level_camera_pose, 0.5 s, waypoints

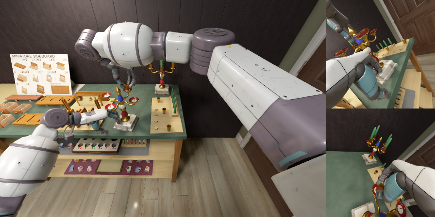R -205 332 609, -1 100 0, 79 0 61, 15, tips 21 40 153, 34 75 155, 9 76 154. L -295 517 473, 26 93 26, -69 36 -63, 61, tips 22 -17 153, 30 -99 155, 6 -99 154. Base. Head -24 40. Camera 560, 0 64 77, 100 0 0
R449583402499600500579500561015t500500500i500500500m500500500 L426629368526593526431536437061t500500500i500500500m500500500 B500500500 E500500

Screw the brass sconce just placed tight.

R449584403500600500525500597023t500496500i499504500m500504500 L426633368524595522431532435046t500501500m500510500
